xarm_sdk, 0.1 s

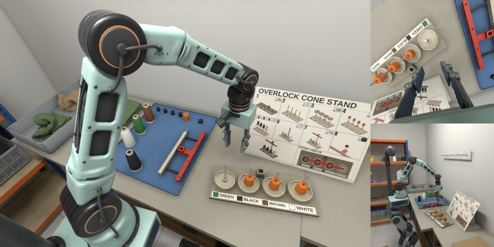R 406 -292 175, 0 0 -100, 31 95 0, 48. Base. Camera -94 -318 757, 67 29 -68, 29 -95 -11
arm.set_servo_cartesian([405.8, -292.4, 175.1, -179.9, -0.1, 162.0])
arm.set_gripper_position(297)
base.move(0.0, 0.0, 0.0)

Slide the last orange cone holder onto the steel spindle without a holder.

arm.set_servo_cartesian([441.6, -254.0, 170.1, -180.4, -0.3, 168.0])
arm.set_gripper_position(301)
base.move(0.0, -0.1, 0.0)
